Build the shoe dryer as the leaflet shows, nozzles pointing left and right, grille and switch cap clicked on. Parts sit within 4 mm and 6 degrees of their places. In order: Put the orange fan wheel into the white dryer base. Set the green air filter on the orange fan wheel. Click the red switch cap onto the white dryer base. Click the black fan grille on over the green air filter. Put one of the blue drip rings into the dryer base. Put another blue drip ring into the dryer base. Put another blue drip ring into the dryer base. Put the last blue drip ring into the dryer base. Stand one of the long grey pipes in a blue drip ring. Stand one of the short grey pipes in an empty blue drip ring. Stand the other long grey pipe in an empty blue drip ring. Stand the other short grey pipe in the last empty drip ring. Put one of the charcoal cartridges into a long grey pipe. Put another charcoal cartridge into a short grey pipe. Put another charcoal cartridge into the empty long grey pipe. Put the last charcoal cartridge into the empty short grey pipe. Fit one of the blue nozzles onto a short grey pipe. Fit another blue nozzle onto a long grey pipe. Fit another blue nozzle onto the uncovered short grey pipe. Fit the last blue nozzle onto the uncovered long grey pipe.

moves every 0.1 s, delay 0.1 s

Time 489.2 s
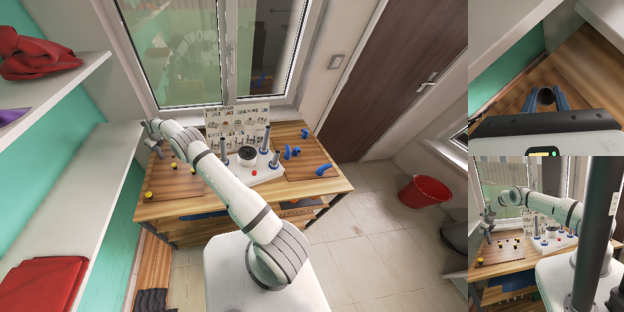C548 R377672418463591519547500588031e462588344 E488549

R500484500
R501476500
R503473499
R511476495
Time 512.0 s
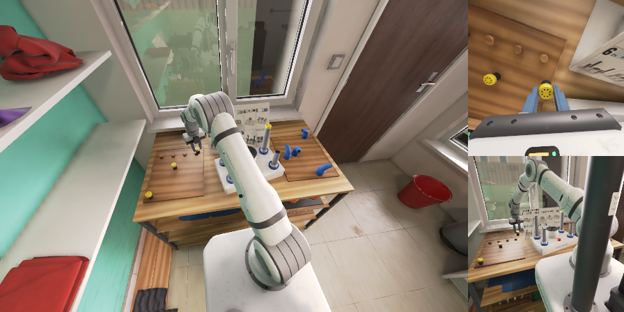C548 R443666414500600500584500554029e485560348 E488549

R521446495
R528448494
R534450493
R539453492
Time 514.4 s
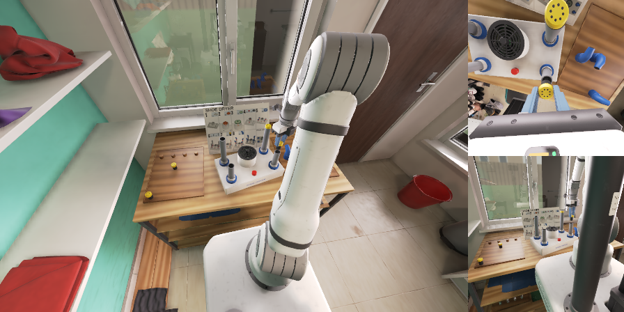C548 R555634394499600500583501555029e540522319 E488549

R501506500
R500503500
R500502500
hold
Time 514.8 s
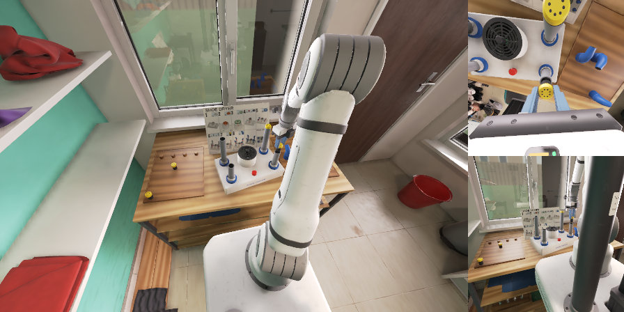C548 R555637394500600500583500555029e540523321 E488549

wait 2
R499501500
R499504500
R500506500
R500506500
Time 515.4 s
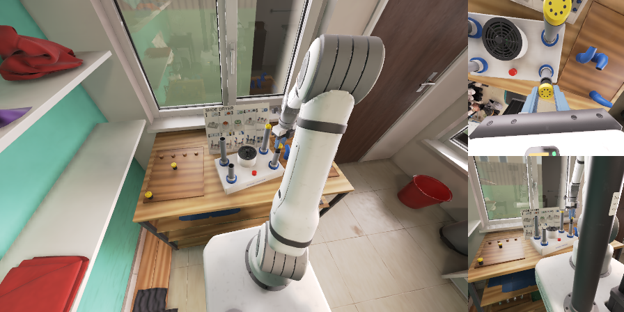C548 R555638394500600500583500555029e541523321 E488549

R500505499
R500505499
R500505500
R500506500
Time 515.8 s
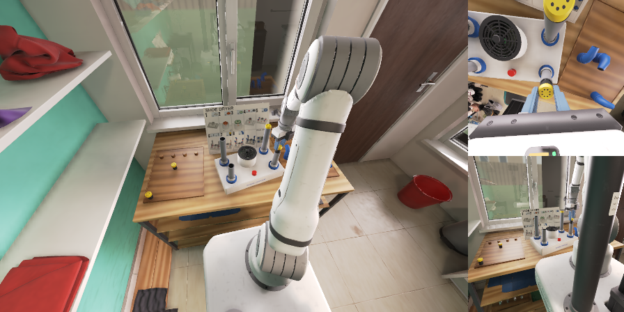C548 R555641394500600500583500555029e541523322 E488549

R500506500
R500505500
R500505500
R500506500
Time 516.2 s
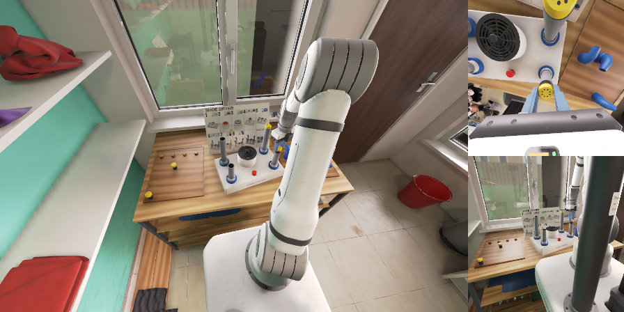C548 R555643394500600500583500555029e541524324 E488549

R500506500
R500506500
R500506499
R500505499
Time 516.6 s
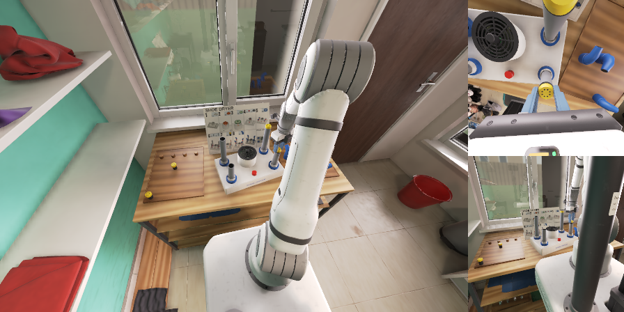C548 R555646394500600500583500555029e541525325 E488549

R500504500
R500504500
R500503500
hold
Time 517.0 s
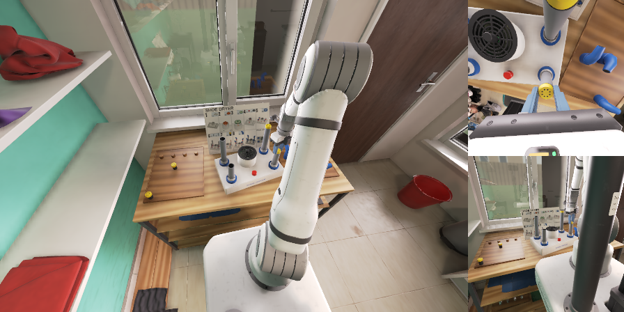C548 R555648394500600500583500555029e542526326 E488549

R500502500
hold
hold
R500500500
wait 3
R500500500500500500514
hold
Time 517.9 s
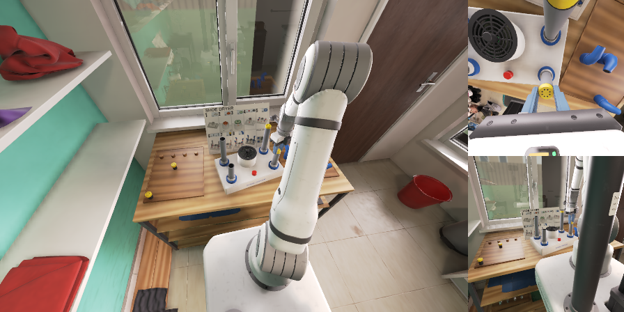C548 R555648394500600500583500555029e542526326 E488549

hold
hold
R500497500
R500491500
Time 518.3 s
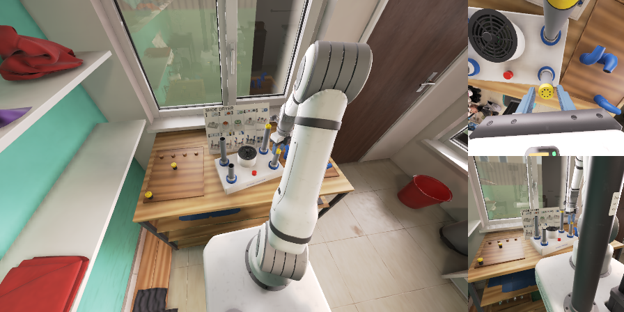C548 R555648394500600500583500555043e542526327 E488549

R497485499
R489482496
R476483492500500500508
R460487488
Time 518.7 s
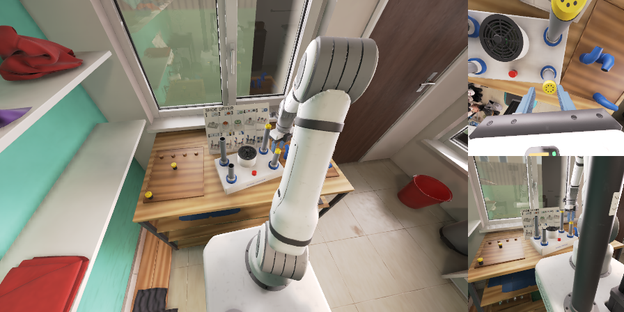C548 R552642393500600500583500555043e540524323 E488549

R448493485
R441498483
R439502482500501500500
R438504482
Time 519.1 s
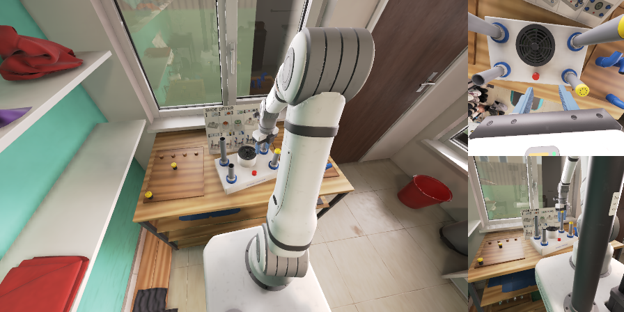C548 R533639387500600500583500555051e532520316 E488549

R438505483
R438507486
R438508489
R437508492500501501500
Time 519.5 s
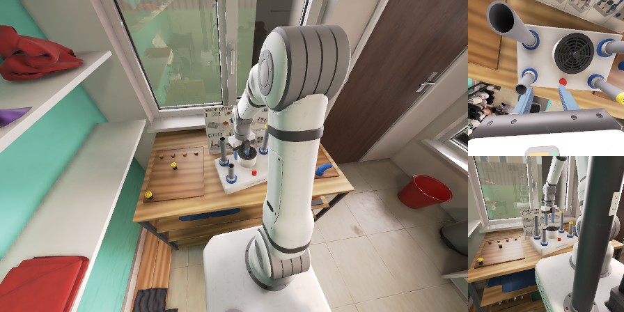C548 R507641379501600500584499554051e522519312 E488549

R436508496
R436509500
R436511504
R436512508499501501500
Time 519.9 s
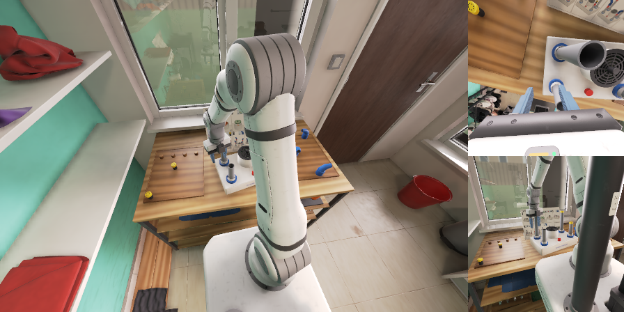C548 R477645376501600501584499554051e511522315 E488549

R436512512
R436513516
R437514519
R438515522
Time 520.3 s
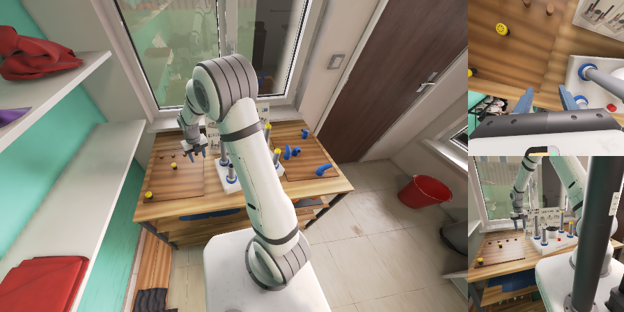C548 R450650381501600500585499553051e496531323 E488549

R439518524
R440521524501501501500
R444525522
R452528519
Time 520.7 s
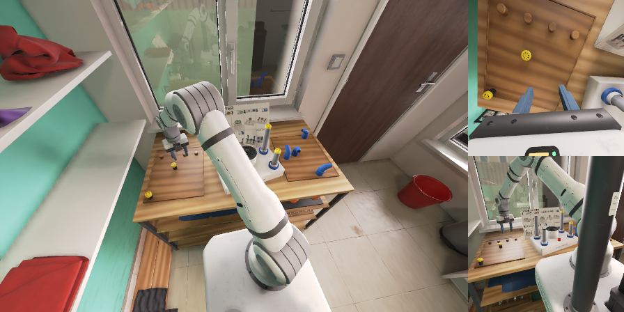C548 R424658389501600500585499552051e480546331 E488549

R461531516500500501500
R470533513
R480532509
R489525505
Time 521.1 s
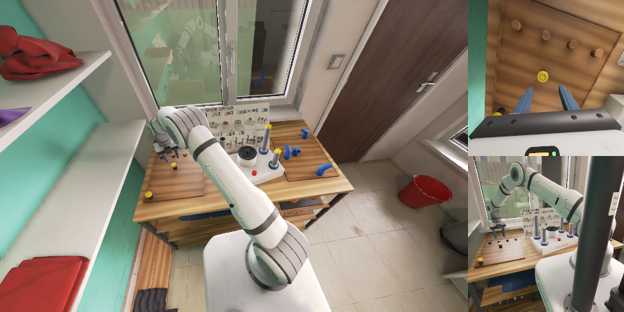C548 R409671395501600500585499552051e468565337 E488549

R496517502
R499509501
R500505501
hold
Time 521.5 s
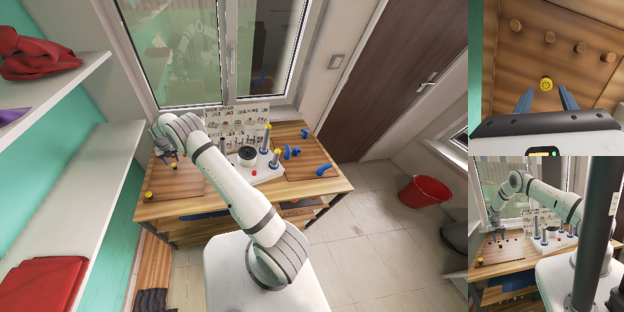C548 R407678396500600500585500552051e465572339 E488549

hold
hold
R500505500
R500512500
R500516500
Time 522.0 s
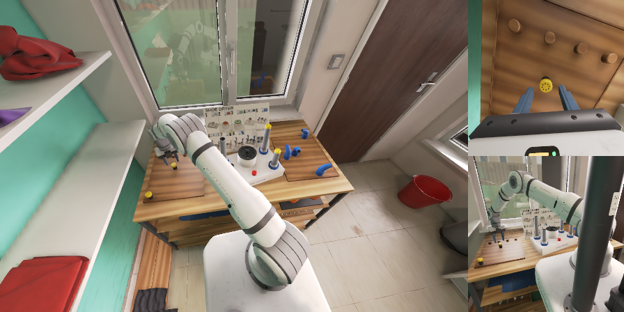C548 R407680396500600500585500552051e465572340 E488549

R500515501
R500511501
R500506500
R500503499
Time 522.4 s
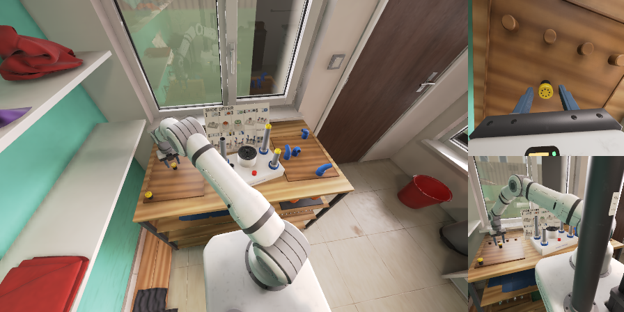C548 R407685396500600500585500552051e464576341 E488549

hold
R500500500500501500467
hold
R501500500500500500500
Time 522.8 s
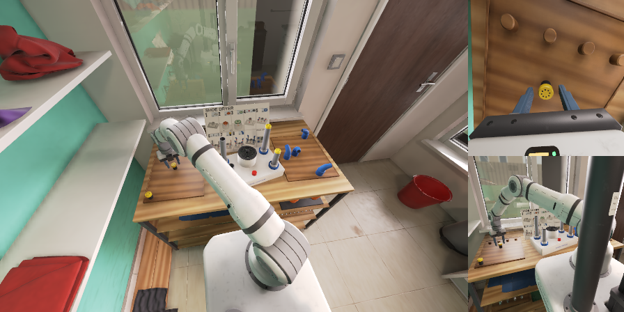C548 R407686396500600500586500551051e464577341 E488549

hold
hold
hold
hold
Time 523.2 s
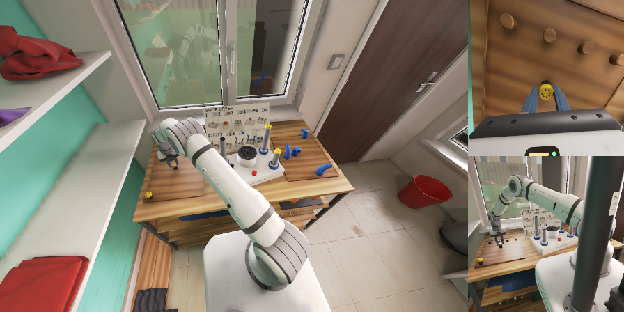C548 R407686396500600500586500552030e464577341 E488549

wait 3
R500491500
R501482500
R509471499
R518463499500501500500
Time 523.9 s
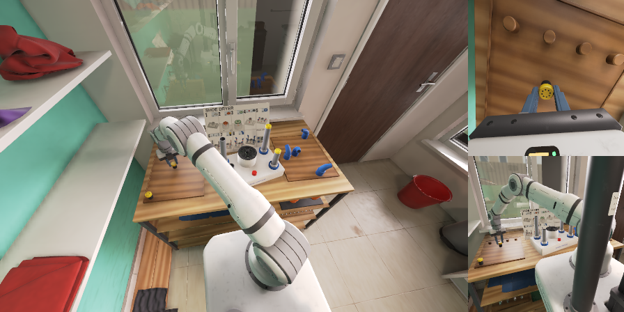C548 R407682396500600500586500552029e464574340 E488549

R529454500500502500500
R537449500500502500500
R541447499500503500500
R543447499499503499500
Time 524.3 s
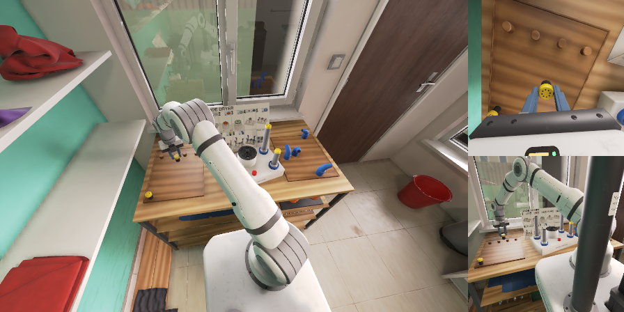C548 R418664396500600501587500550029e474557337 E488549

R544448499499503499500
R546450500499504499500
R548453499500504499500
R550456499500504499500
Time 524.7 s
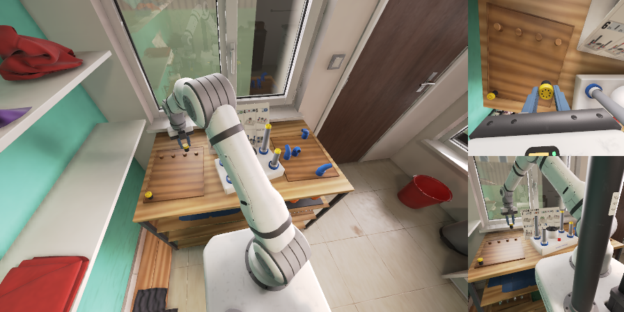C548 R437642397500600500589500545029e488540331 E488549

R554459499500504500500
R556463500500504500500
R558468500499503499500
R558473500499503499500
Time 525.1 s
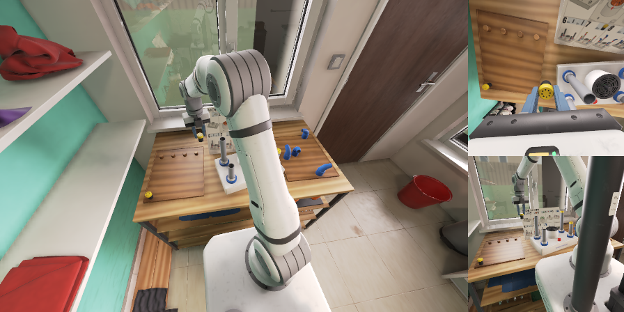C548 R459625397499600501592500540029e503528323 E488549

R551482500
R541490500500502499500
R524500500
R511508500
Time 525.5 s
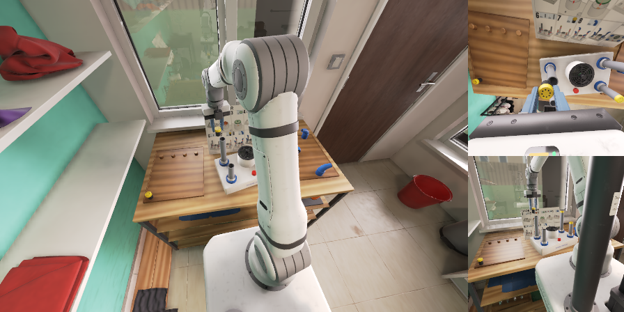C548 R479617398499600500593501537029e514522318 E488549

R503509500
R501507500
R500504500
hold
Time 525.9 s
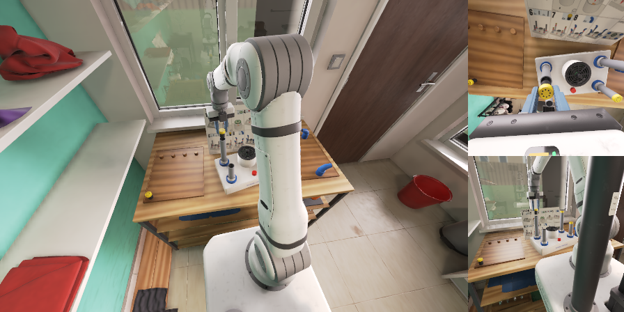C548 R483619398500600500593500537029e515522318 E488549

hold
R500500500
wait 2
R500501500
R500503501
R500505501
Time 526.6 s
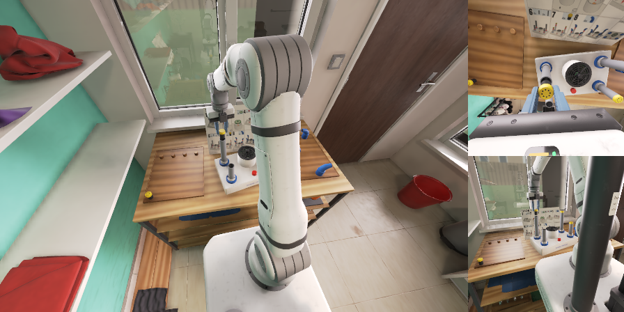C548 R483620398500600500593500537029e514523318 E488549

R500506501
R500506500
R500505500
R500505500
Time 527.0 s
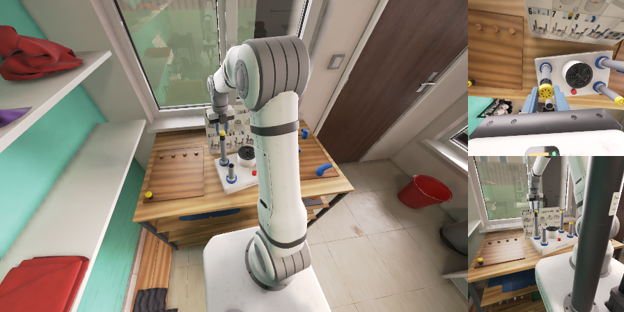C548 R483623398500600500593500537029e514523320 E488549

R500505500
R500506500
R500506500
R500505499
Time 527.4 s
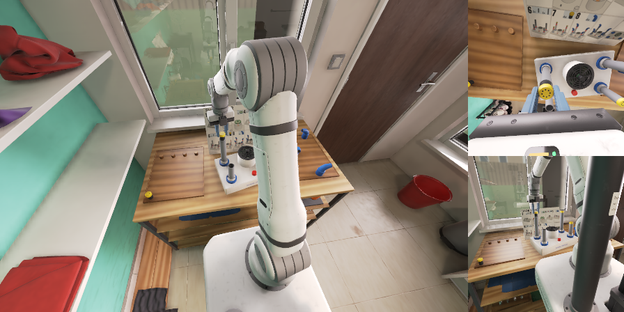C548 R483625398500600500593500537029e514524320 E488549

R500505499
R500505500
R500506500
R500506500
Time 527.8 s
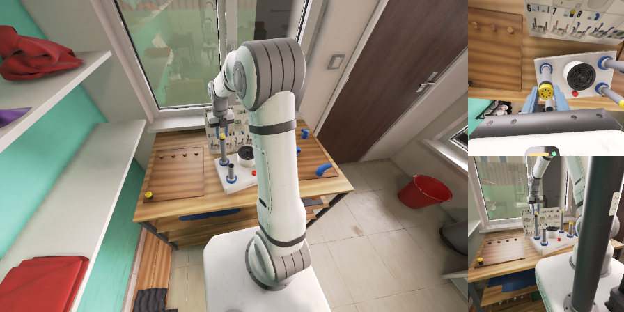C548 R483627398500600500593500537029e513524321 E488549

R500505500
R500504500
R500504500
R500503500
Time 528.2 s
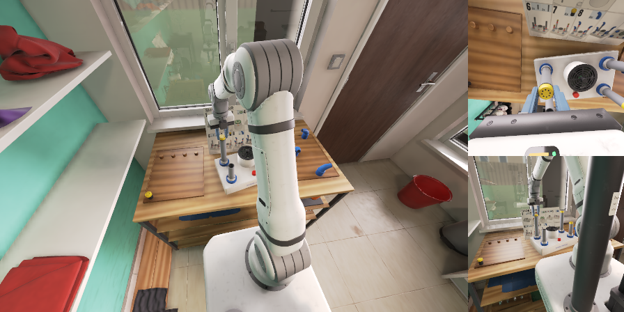C548 R483630398500600500593500537029e513525322 E488549

hold
hold
hold
R500500500500500500514
hold
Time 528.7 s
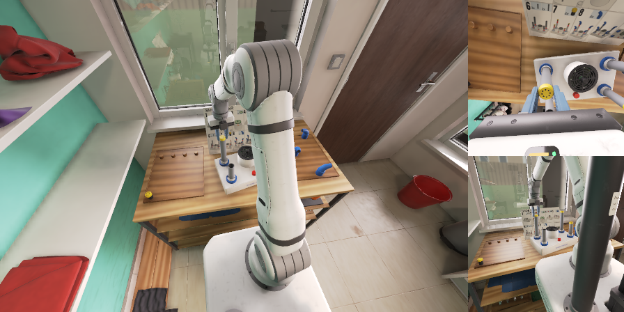C548 R483631398500600500593500537029e513525323 E488549

hold
hold
R500496499
R500489499
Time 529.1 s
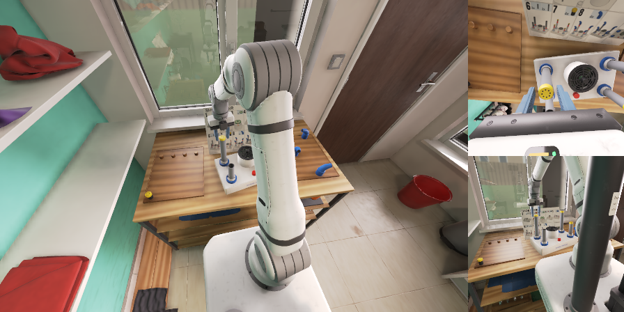C548 R483631398500600500593500537043e513525323 E488549

R496484497
R488483494
R476487488500497500508
R462493481501492501500
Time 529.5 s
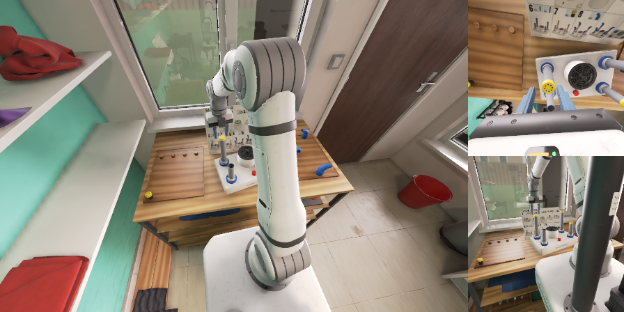C548 R481625397500600500593500537043e513524320 E488549

R454501476501488501500
R451508475501486501500
R452514476501484501500
R453520476501483501500
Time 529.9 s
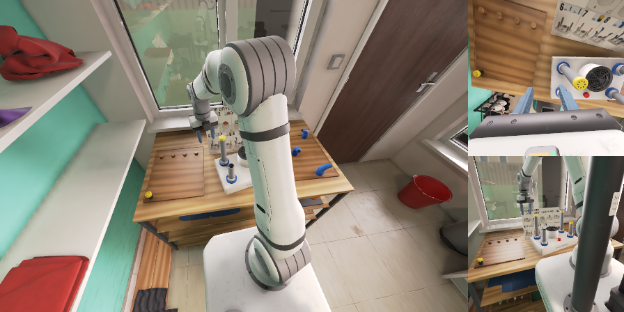C548 R463625387499600502586500551051e507523315 E488549

R455523477501482501500
R456525478501481502500
R458526479501481502500
R459527479501481502500
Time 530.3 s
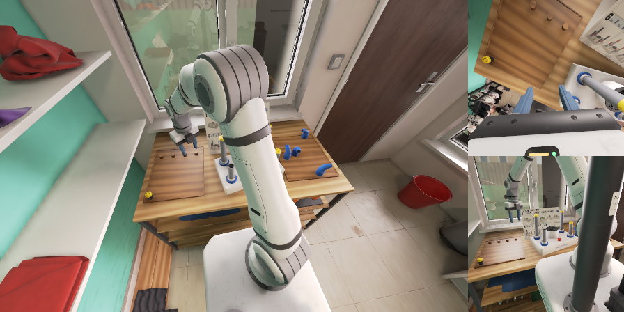C548 R444634377498600503570500572051e497526315 E488549

R459528480501481502500
R459530480501481502500
R460530480501481502500
R460530480501481502500
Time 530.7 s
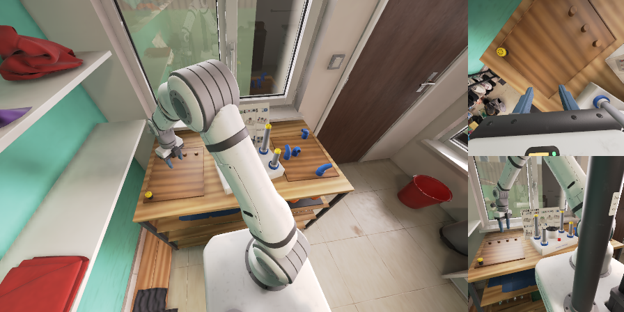C548 R427647368495600503547500588051e486532316 E488549

R460530480501481503500
R460532479501482503500
R459532479501482502500
R458532478500483502500
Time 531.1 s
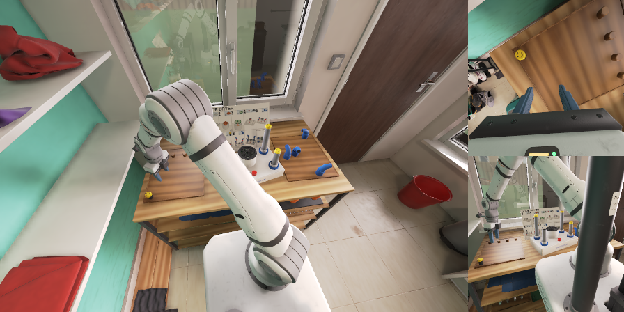C548 R410660358491600502521500598051e473540316 E488549

R460530480500486502500
R466527482500488502500
R474521486500491501500
R482514491500495501500
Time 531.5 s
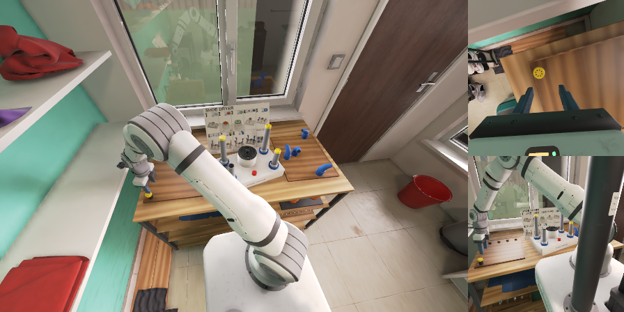C548 R394673349489599500499500600051e461552315 E488549

R489508495500498501500
R495504497500499501500
hold
R500500500
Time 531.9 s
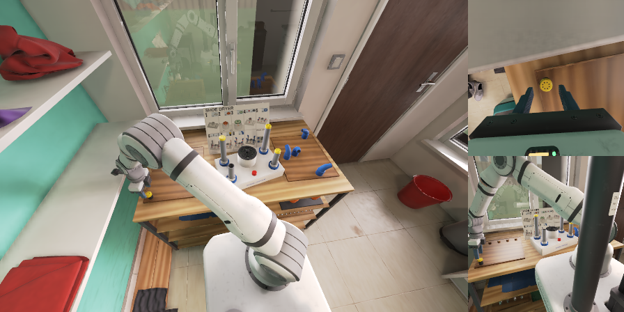C548 R388677346488599499494500600051e457556314 E488549

hold
hold
R499506501
R498512502
R499517502
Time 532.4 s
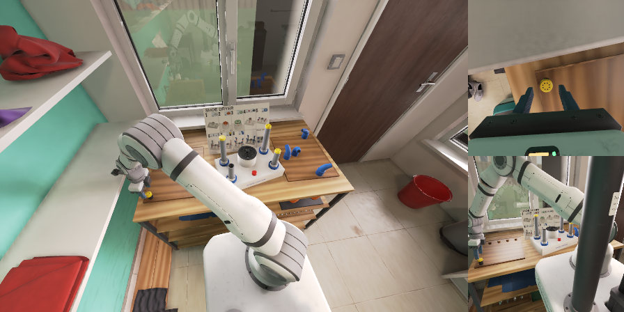C548 R388678346488599499494500600051e456557315 E488549

R499516501
R500512500
R500507500
hold
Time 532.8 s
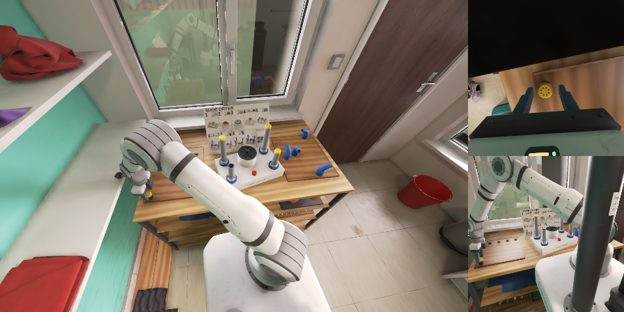C548 R387684347488599499494500600051e454561316 E488549

hold
R500500500500500500467
hold
hold
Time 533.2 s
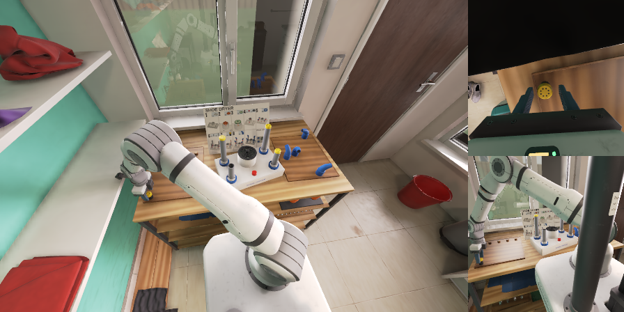C548 R388686347488599499494500600049e454562316 E488549

hold
hold
hold
hold
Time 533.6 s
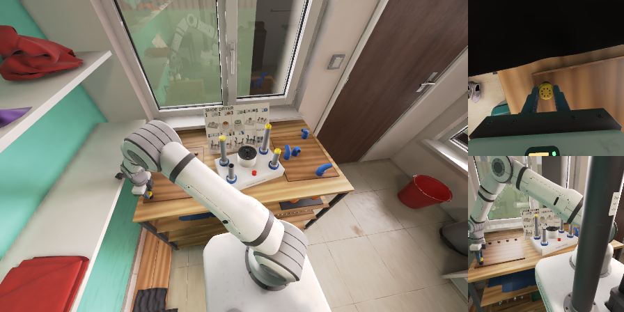C548 R388686347488599499494500600029e454562316 E488549

hold
R500492500
R502485500
R509480501
R519479503
